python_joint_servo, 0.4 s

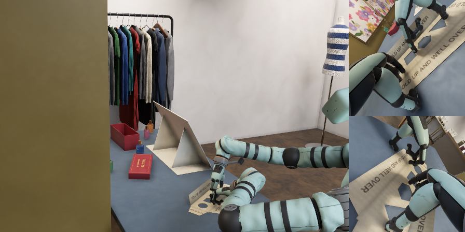R joints 80 27 -38 55 116 -98 -31, 628 -43 9, 1 -1 -100, -8 100 -1, 61, tips 12 -11 102, 13 88 104, 5 37 63. L joints 78 41 -67 110 61 -107 119, 563 51 1, 15 1 -99, -99 -3 -15, 26, tips 14 -13 90, 13 -66 91, 5 -37 63. Torso joints 140. Base. Camera 39 1166 707, 54 -80 -27, -82 -57 3
right.servo_j([1.399, 0.463, -0.662, 0.962, 2.025, -1.704, -0.540])
right.gripper.move(0.061)
right.move_thumb(0.012, -0.011, 0.102)
right.move_index(0.013, 0.088, 0.104)
right.move_middle(0.005, 0.037, 0.063)
left.servo_j([1.368, 0.707, -1.167, 1.923, 1.064, -1.869, 2.084])
left.gripper.move(0.026)
left.move_thumb(0.014, -0.013, 0.090)
left.move_index(0.013, -0.066, 0.091)
left.move_middle(0.005, -0.037, 0.063)
torso.move(0.140)
base.move(0.000, 0.000, 0.000)

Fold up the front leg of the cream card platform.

right.servo_j([1.396, 0.445, -0.675, 0.925, 2.010, -1.709, -0.571])
right.gripper.move(0.046)
right.move_thumb(0.009, -0.005, 0.103)
right.move_index(0.018, 0.074, 0.107)
left.servo_j([1.374, 0.703, -1.164, 1.880, 1.047, -1.826, 2.041])
left.gripper.move(0.025)
left.move_thumb(0.013, -0.013, 0.091)
left.move_middle(0.006, -0.036, 0.062)
torso.move(0.138)
